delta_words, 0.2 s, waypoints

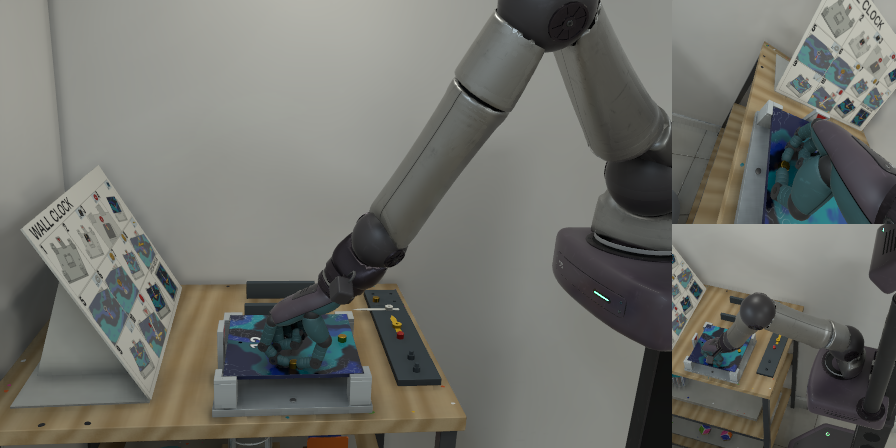R -46 458 798, 0 100 0, -97 0 24, 3, tips 18 33 106, 19 57 108, 7 45 65, -10 42 58, -21 41 52. Base. Camera 1352, 1 28 96, 100 -4 0

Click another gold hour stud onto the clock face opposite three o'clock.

R right 1 down 11 near 1 tipaway 0 close 3t501513494i502487492m500500498r500500499l500500499 B500500500
